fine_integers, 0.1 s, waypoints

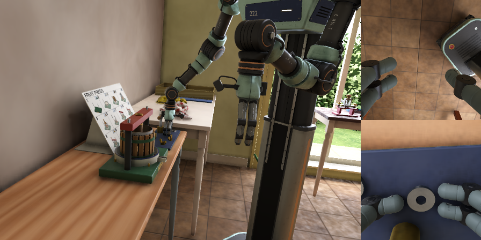R 150 -547 771, 0 0 -100, 70 72 0, 35, tips 0 -27 130, 12 25 130, -12 25 130. L 445 211 1040, 0 0 -100, -68 -73 0, 56, tips 0 38 145, 12 -36 147, -12 -36 147. Base. Camera 945 626 1228, -58 -78 -25, -81 58 7
14995,-54702,77139,11771,29080,-10,3500,0,-2662,12958,1152,2549,13028,-1152,2547,13035,44458,21122,104019,-29212,11473,28,5641,0,3757,14507,1152,-3600,14665,-1151,-3590,14671,0,0,0

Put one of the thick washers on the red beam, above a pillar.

14975,-54692,77056,11805,29145,-19,2603,0,-2410,12967,1152,1900,13025,-1151,1900,13032,44467,21132,104013,-29210,11472,28,5690,0,3800,14510,1151,-3637,14670,-1151,-3627,14675,1,-26,8
